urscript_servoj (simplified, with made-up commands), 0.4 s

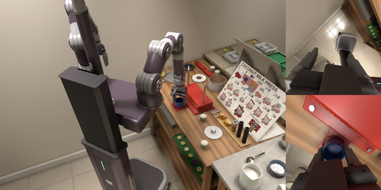R joints -1 50 37 84 5 8 -9, 423 -179 798, 1 1 -100, 9 -100 -1, 62. L joints 31 -4 22 127 0 35 -32, 280 322 1083, 0 0 -100, -1 -100 0, 94. Torso joints 786. Base. Camera -656 -664 1831, 63 46 -63, 51 -85 -11
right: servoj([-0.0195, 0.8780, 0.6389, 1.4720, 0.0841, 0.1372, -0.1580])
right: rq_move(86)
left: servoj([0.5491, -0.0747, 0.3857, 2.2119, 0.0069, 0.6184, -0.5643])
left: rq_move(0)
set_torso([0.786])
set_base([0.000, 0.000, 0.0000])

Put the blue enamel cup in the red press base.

right: servoj([-0.0168, 0.9044, 0.6452, 1.4470, 0.1173, 0.1288, -0.1935])
right: rq_move(113)
set_base([0.000, 0.000, 0.0001])
